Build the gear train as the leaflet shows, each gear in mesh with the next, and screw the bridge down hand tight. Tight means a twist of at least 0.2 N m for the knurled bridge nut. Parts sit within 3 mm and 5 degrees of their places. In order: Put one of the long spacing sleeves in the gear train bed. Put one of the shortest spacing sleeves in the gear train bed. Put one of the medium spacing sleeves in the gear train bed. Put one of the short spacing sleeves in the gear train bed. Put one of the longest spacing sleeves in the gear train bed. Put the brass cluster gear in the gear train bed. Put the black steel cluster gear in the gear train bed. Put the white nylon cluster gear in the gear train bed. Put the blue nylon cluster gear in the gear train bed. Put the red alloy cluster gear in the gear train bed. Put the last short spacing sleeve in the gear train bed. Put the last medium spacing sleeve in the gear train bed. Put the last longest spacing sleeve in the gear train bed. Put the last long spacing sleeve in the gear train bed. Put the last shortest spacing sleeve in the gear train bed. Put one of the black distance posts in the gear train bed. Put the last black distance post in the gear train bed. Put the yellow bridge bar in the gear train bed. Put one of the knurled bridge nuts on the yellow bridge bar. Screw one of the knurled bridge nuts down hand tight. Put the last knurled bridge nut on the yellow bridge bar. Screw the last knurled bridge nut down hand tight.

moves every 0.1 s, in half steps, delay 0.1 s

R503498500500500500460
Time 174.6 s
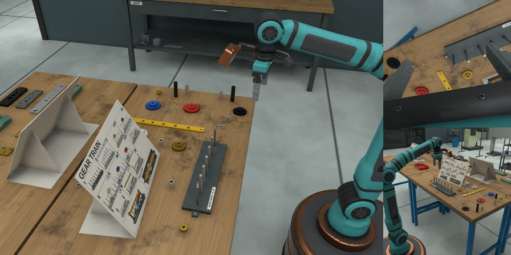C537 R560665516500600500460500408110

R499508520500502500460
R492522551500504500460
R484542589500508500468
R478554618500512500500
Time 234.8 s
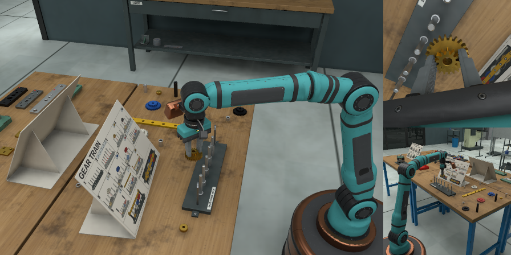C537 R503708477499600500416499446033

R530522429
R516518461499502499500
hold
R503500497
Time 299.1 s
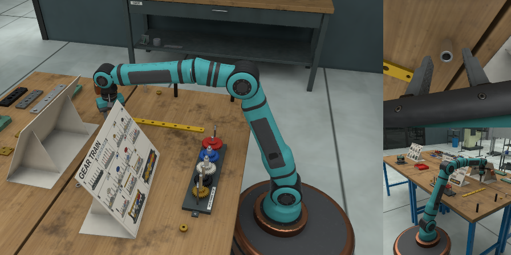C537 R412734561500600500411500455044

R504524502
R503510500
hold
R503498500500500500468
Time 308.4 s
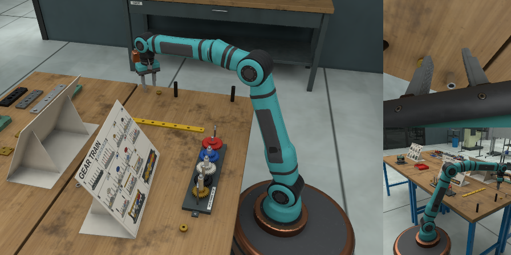C537 R443727635500600499411499454043

R460512607503502500500
R470508582
R482504549
hold
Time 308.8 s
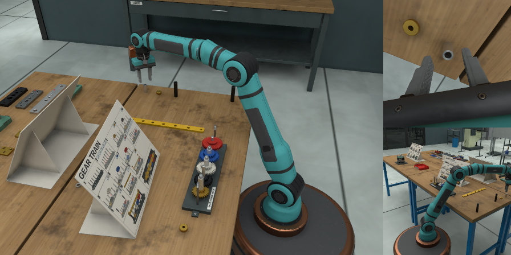C537 R437729652500600500411500455043

R497498503500500500500
hold
R500498497
R500500497
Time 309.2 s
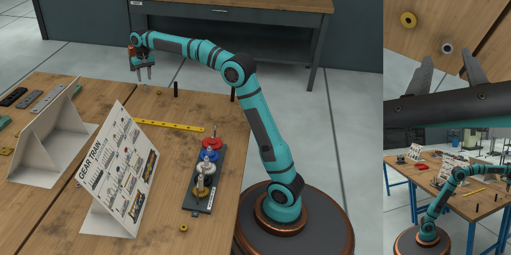C537 R437729652500600500411500455043

R500516497
R500534497
R500546497
R500544497
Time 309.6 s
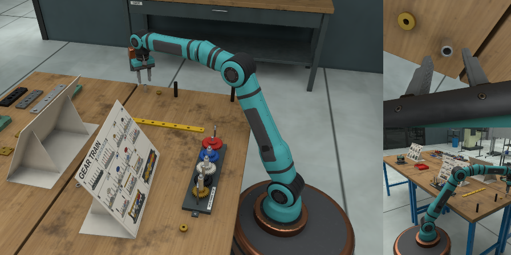C537 R437734652500600500411500455043

R502540496
R502534496
R503522497
R501510499
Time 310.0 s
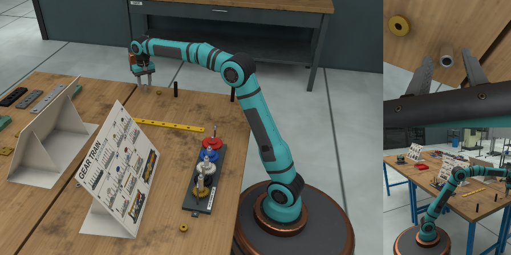C537 R437740652500600500411500455043

hold
R500498497500500500468
hold
hold
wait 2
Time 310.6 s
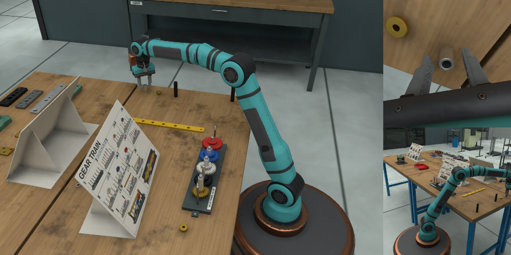C537 R437741652500600499411500455043

R501496499
hold
hold
hold
hold
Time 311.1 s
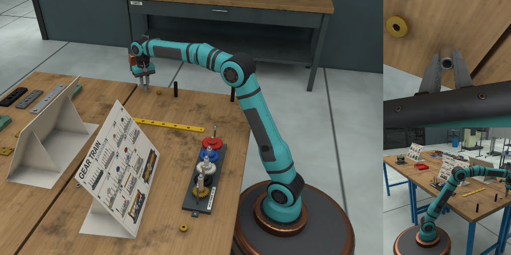C537 R437741652500600499411500455018

R500496497501500501490
R502492496
R506468486
R515440469
R532422432
R548422396
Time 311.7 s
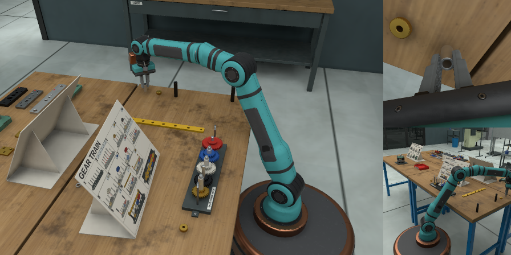C537 R438735649499600500411499455017

R559434366
R564444357
R565454353499498499500
R567460351
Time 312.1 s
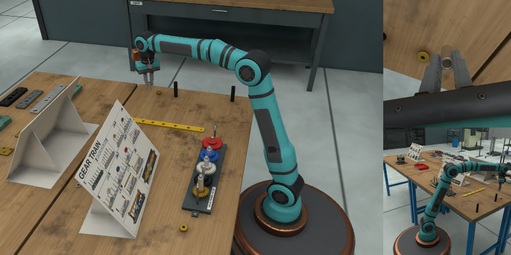C537 R448725628499600501411499455017

R567462348
R566464347499498499500
R566466347
R566470347499496499500
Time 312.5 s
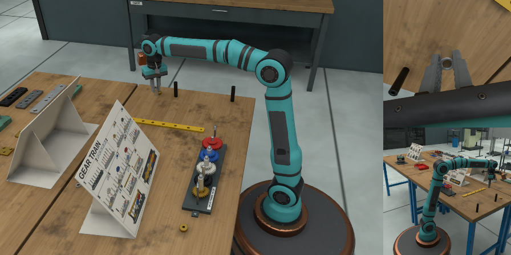C537 R459718602500600500411500454017

R566472347
R566474347
R566476347499498501500
R564476348499496501500
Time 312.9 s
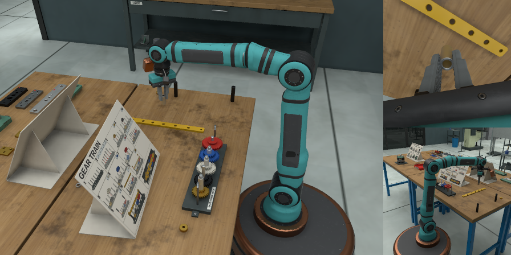C537 R470714577500600501412500452017

R564478345
R563480347
R563482344499498499500
R564482345
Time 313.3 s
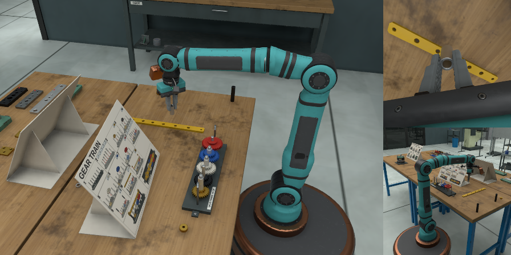C537 R480711551499600501413500451017

R563484344499496499500
R561486345497496500500
R561490345
R563492344
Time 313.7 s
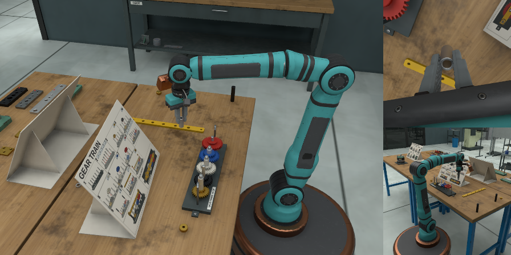C537 R491708524499600501414500449017

R563494344497498500500
R563496344
R560500350
R555502359499498499500
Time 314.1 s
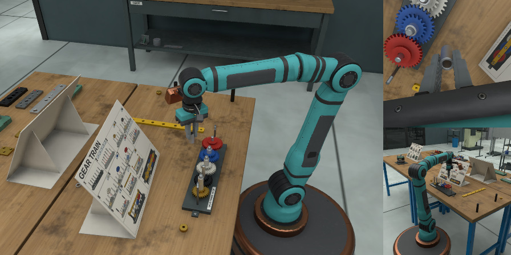C537 R501708498499600501414500448017

R546504382
R535504408
R522502444
hold
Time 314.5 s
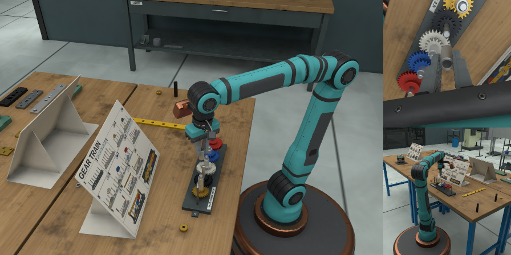C537 R509709479500600501415500448017

R503500492497500500500
hold
hold
R503506500
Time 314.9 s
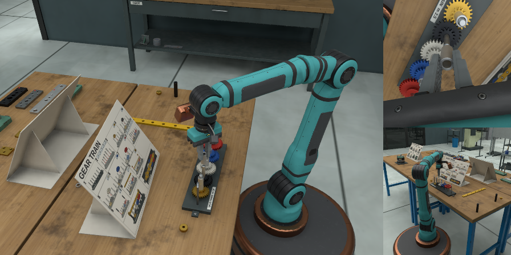C537 R510709477500600500415500448017

R503514500500498500500
R503520500
R503516500
R501516501
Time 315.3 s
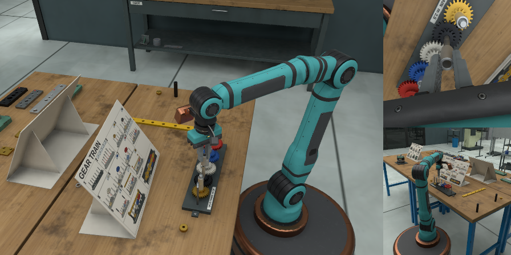C537 R510712477500600500415500447017

R501518501
R501530501
R501540499
R501550499
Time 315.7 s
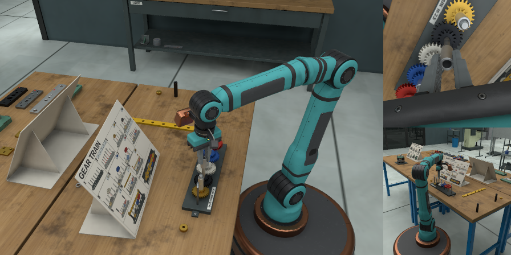C537 R510716477500600500415500447017

R501554499
R503548500
R503534500500500500516
R503518500
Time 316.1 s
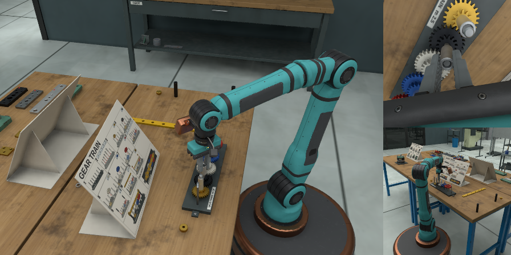C537 R510725477500600500415500447017

hold
hold
hold
hold
R501470499
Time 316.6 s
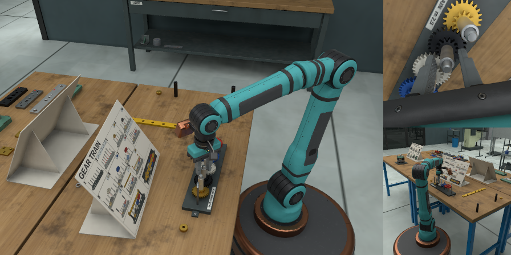C537 R510726477500600500415500447033

R498442504
R484416521
R463408545501496501500
R438412574505486506500
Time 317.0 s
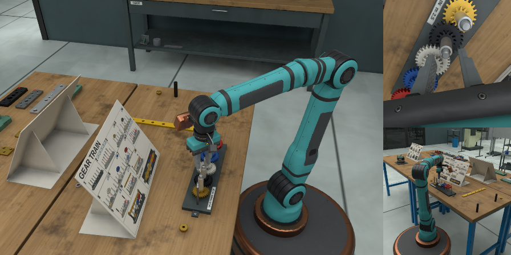C537 R507715480500600500415500447033

R420420599510474507510
R410434618514464512500
R406450628518456513500
R403468633518454516500
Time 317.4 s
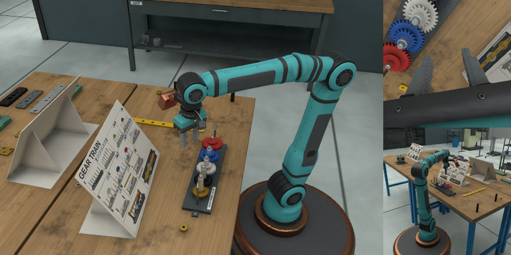C537 R492703498494600505427499432043

R404482635518452519500
R407492629515456519500
R413496621513462518500
R428496599509472513500
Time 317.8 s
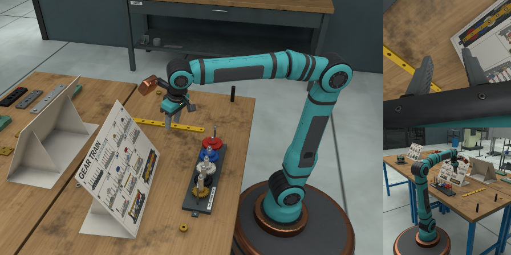C537 R476701519482598510447499415043

R443496577507480510500
R467496547
hold
hold
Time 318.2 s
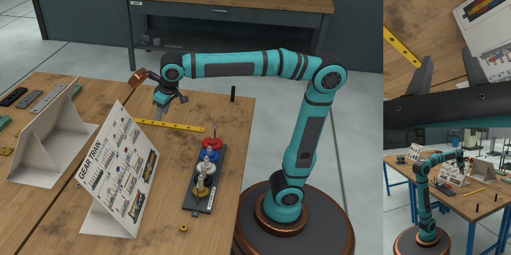C537 R469701530478597511455500411043

hold
hold
hold
B499497503
B497492508
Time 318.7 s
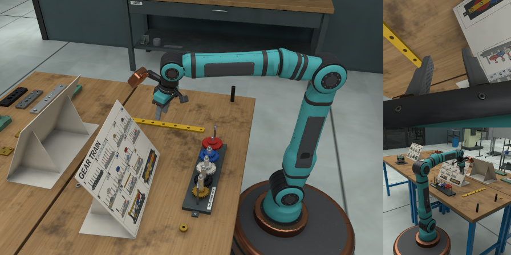C537 R469701529477597511455500411043

R503498500 B494485515
B491478521
B489472527
B487466533
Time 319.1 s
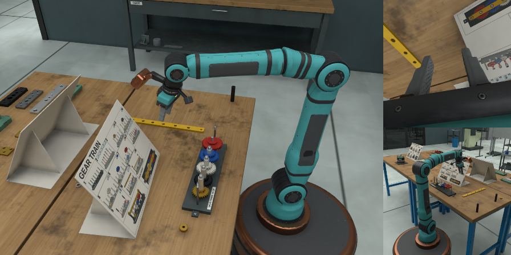C537 R474701527477597510460500408043

B485460538
B483454544
B481449549
B480445554
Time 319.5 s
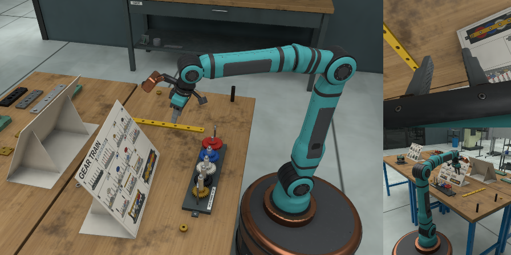C537 R487701523476597507471500404043

B478441558
B477436561
B476432565
B476429567
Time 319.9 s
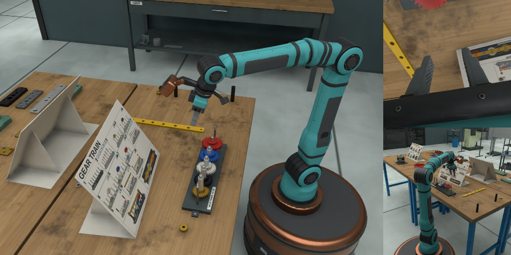C537 R506701521475597503487500401043

B475428570
B474426571
B474425573
B474424573
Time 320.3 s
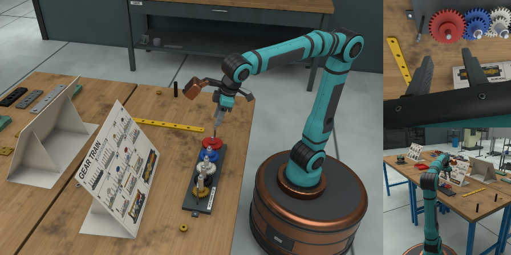C537 R529701521475597498507500400043

B474424573
B474425572
B475426571
B475428569
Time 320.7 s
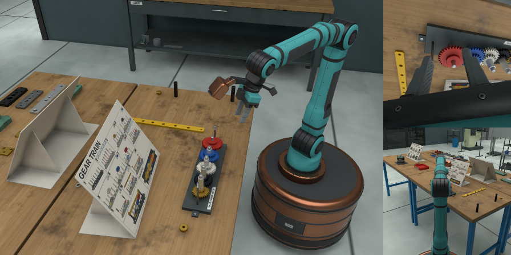C537 R551701527475597493526500404043

B476430566
B476434564
B478437561
R501498501 B479441557
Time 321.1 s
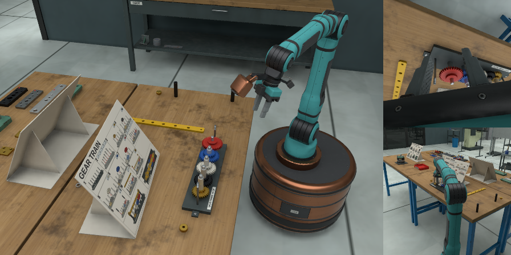C537 R570701535477597489543500410043

B481445552
B482451547
B483456543
B485462537
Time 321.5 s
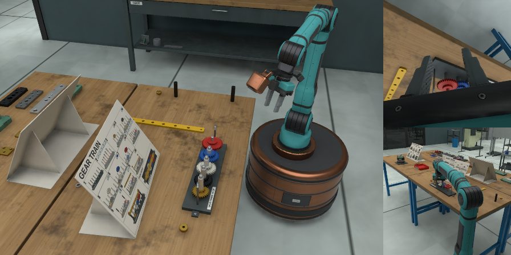C537 R582701544479597486555500417043

B487468532
B490474525
B492480519
B495486513
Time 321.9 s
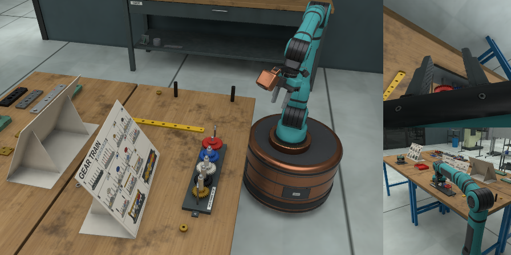C537 R589701549480597484561500421043

hold
B500496503
B501494503
B502488505
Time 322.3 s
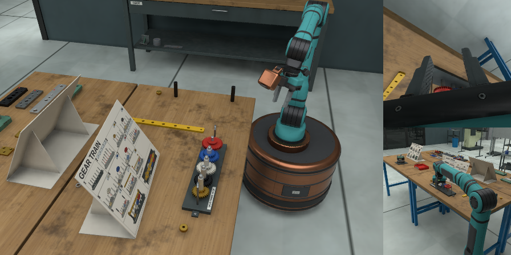C537 R590701550480597484562500422043

B504482507
B505476510
B507470513
B508465515
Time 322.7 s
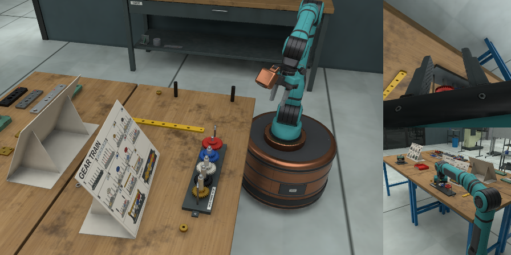C537 R586701554481597484564500423043

B509459517
B510454520
B511449522
B512445524
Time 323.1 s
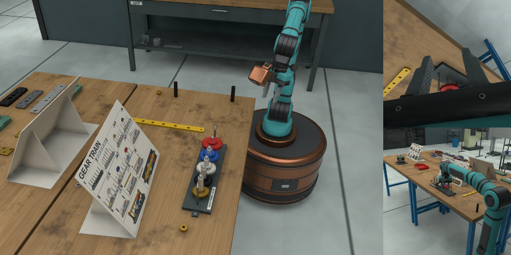C537 R578701561481597483568500427043

B513440525
B515436527
B516433528
B516430530
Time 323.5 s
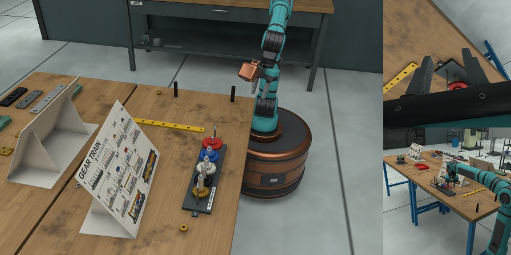C537 R567701569483597481574500432043

B516428531
B517425532
B518424533
B518422533
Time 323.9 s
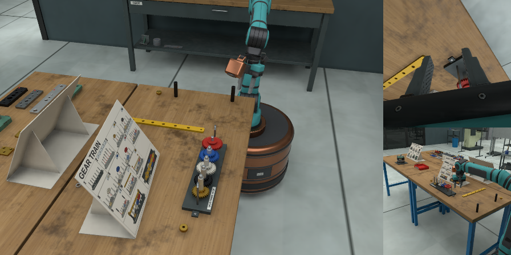C537 R553701579484597480579500439043

B519421534
B519421534
B519421534
B518422533
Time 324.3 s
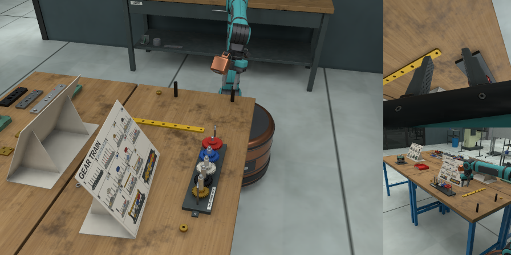C537 R537701587486597478585500447043

B518422533
B517424532
B517426532
B516429530
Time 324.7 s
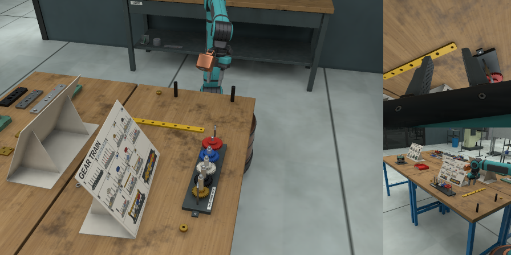C537 R520701594489597477589500454043

B516432529
B515435528
B514438527
B513442525
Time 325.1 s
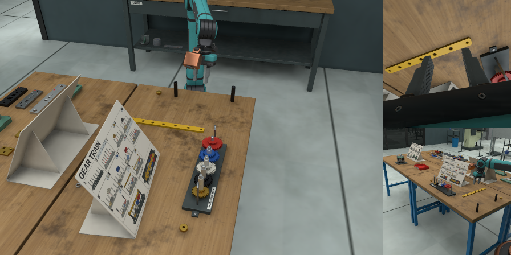C537 R506701598490597476592500462043

B512447522
B511451521
B509456519
B508461517
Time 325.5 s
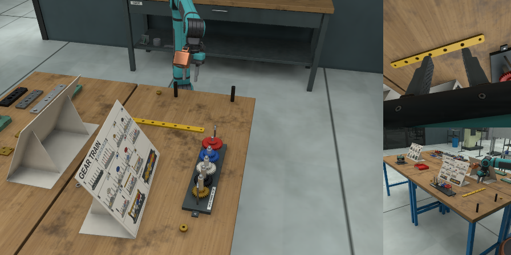C537 R494701601492597476594500467043

B507468514
B506473511
B505479509
B503484506
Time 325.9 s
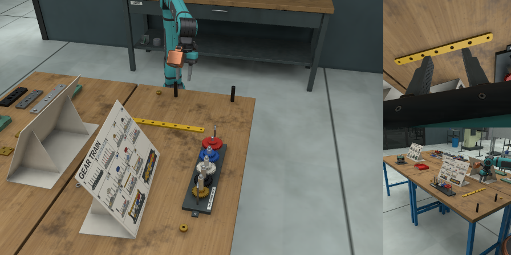C537 R488701602493597476596500470043

B502491504
hold
hold
hold
